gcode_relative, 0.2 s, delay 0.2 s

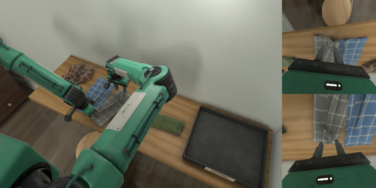R 690 -78 69, 9 -2 -100, 6 100 -1, 41. L 502 4 62, 22 -12 -97, 44 90 -1, 32. Base. Camera 85 -393 927, 57 18 -80, 31 -95 0

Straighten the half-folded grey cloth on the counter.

T1 G91 G1 X-0.9 Y1.1 Z-4.9 A0.0 B0.7 C8.1 S38.0
T2 G91 G1 X-0.1 Y-0.2 Z-3.8 A0.0 B0.6 C0.0 S32.4
